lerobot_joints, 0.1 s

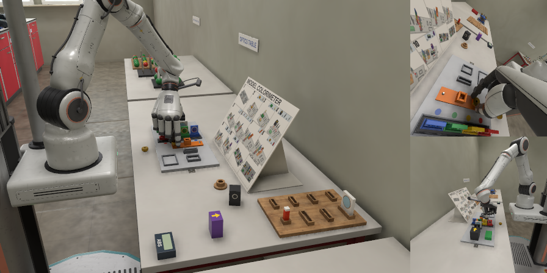R joints -44 27 111 -45 90 132, 405 209 40, -1 0 -100, -26 -97 0, 0, tips 7 51 177, 36 79 179, 9 63 100, -14 59 89, -31 58 80. Torso joints 471. Base. Camera 245 -1022 592, 21 89 -40, 97 -23 -1
{"j1.pos": -43.5, "j2.pos": 26.6, "j3.pos": 111.3, "j4.pos": -45.3, "j5.pos": 90.4, "j6.pos": 131.8, "grip.pos": 0, "thumb_x.pos": 6.5, "thumb_y.pos": 50.7, "thumb_z.pos": 177.0, "index_x.pos": 36.1, "index_y.pos": 79.2, "index_z.pos": 179.1, "middle_x.pos": 9.5, "middle_y.pos": 63.3, "middle_z.pos": 99.5, "ring_x.pos": -13.9, "ring_y.pos": 58.7, "ring_z.pos": 89.0, "little_x.pos": -30.8, "little_y.pos": 57.9, "little_z.pos": 79.9, "t1.pos": 470.9, "forward.pos": 0.0, "left.pos": 0.0, "turn_left.pos": 0.0}

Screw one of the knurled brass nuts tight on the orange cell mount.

{"j1.pos": -43.5, "j2.pos": 26.6, "j3.pos": 111.3, "j4.pos": -45.2, "j5.pos": 90.4, "j6.pos": 131.8, "grip.pos": 0, "thumb_x.pos": 16.5, "thumb_y.pos": 54.7, "thumb_z.pos": 175.5, "index_x.pos": 30.1, "index_y.pos": 75.2, "index_z.pos": 176.0, "middle_x.pos": 9.5, "middle_y.pos": 63.2, "middle_z.pos": 99.5, "ring_x.pos": -13.9, "ring_y.pos": 58.7, "ring_z.pos": 88.8, "little_x.pos": -30.2, "little_y.pos": 58.0, "little_z.pos": 79.5, "t1.pos": 470.9, "forward.pos": 0.0, "left.pos": -0.1, "turn_left.pos": 0.0}
